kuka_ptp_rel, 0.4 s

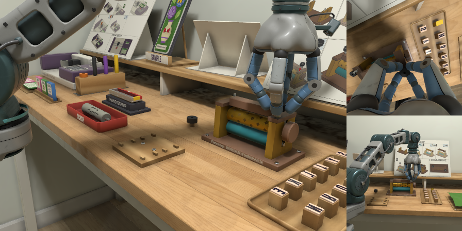R joints 31 -1 47 43 29 90 100, 608 -371 120, 0 0 -100, -94 -35 0, 20, tips 0 -18 156, 19 0 157, 0 21 157, -20 0 156. Torso joints 482. Base. Camera 87 -639 280, 65 69 -32, 73 -69 1

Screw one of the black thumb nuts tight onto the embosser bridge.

PTP_REL {A1 0.07, A2 0.15, A3 -0.38, A4 0.71, A5 -2.28, A6 -0.26, A7 33.34}
GRIP(19.6)
SET_thumb({thumb_x 0.0, thumb_y -11.1, thumb_z 5.2})
SET_index({index_x 20.8, index_y 0.0, index_z 10.2})
SET_middle({middle_x -1.0, middle_y 24.1, middle_z 12.4})
SET_ring({ring_x -19.8, ring_y 0.0, ring_z 10.5})
